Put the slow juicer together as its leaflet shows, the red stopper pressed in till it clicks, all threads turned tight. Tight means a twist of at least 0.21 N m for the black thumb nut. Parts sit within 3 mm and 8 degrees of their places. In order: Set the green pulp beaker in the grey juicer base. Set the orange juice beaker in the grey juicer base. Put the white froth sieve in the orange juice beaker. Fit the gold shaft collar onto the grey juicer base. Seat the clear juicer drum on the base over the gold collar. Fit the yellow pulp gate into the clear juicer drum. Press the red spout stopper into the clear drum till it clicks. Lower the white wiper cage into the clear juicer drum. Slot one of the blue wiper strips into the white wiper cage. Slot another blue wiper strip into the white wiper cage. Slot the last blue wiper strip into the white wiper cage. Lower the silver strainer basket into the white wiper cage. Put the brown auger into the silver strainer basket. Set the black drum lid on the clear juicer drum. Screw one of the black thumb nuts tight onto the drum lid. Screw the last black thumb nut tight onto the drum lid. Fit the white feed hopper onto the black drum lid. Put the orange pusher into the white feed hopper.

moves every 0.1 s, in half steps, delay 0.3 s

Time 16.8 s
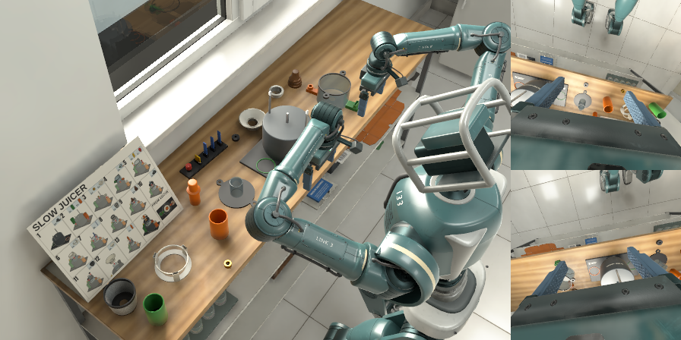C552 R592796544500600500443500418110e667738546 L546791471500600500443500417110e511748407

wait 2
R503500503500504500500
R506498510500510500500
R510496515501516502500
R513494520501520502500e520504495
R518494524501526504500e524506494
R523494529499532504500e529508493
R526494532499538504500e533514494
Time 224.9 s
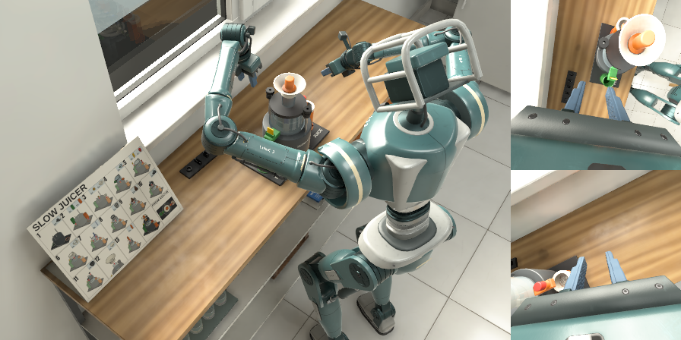C552 R569826617461577550579500561036e664778597 L497788560516596521580500440038e481759478

hold
hold
hold
hold
hold
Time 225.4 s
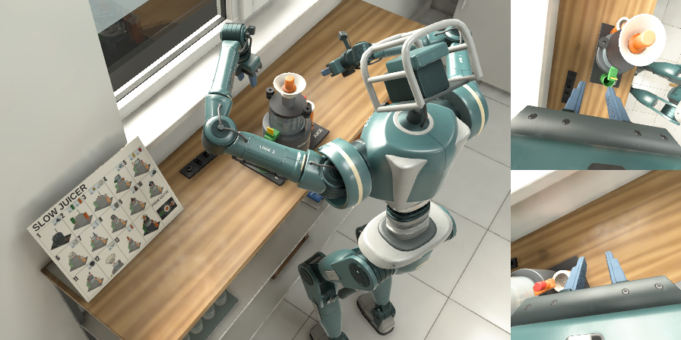C552 R569826617461577550579500561036e664778597 L497788560516596521580500440038e481759478

hold
hold
hold
hold
hold
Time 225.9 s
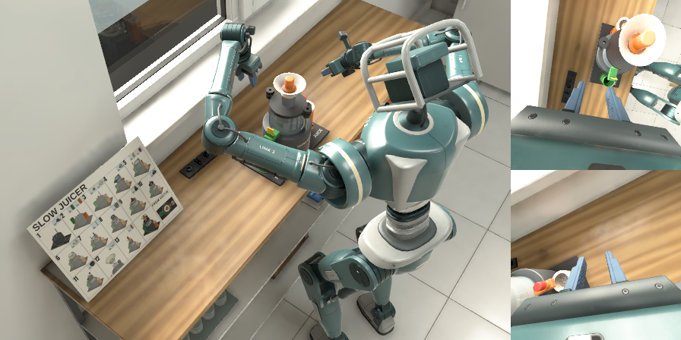C552 R569826617461577550579500561036e664778597 L497788560516596521580500440038e481759478

done
